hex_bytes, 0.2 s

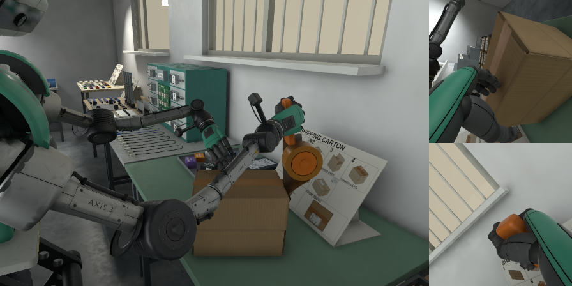R 209 168 856, 2 -2 100, 95 -30 -3, 0, tips 39 70 99, 19 36 78, 6 35 77, -8 27 75, -19 29 76. L 41 370 894, 58 81 -7, 2 7 100, 73, tips 15 -3 124, 18 -93 125, 4 -90 125, -12 -91 121, -27 -89 109. Base. Camera 574, 0 31 95, 100 -1 0

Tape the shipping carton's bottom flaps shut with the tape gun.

83D79C8018008027E6FFF80080080080080080080080080080080080080080080080080080080080080065C80080080080780580D800800800800800800800800800800800800
